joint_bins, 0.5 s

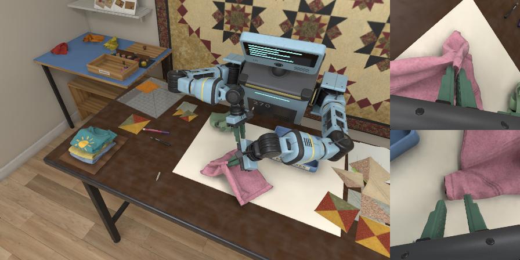R joints 131 38 -85 129 -91 76 21, 416 -63 67, 23 30 -93, 94 -32 12, 29. L joints 119 15 -71 70 -77 74 2, 606 -40 99, 1 -63 -77, -79 -49 38, 5. Torso joints 349. Base. Camera 1265 152 900, -65 -35 -68, -46 89 -1

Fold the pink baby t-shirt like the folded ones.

128 128 128 128 128 128 128 67 126 128 127 143 123 134 75 16 128 128 128 128
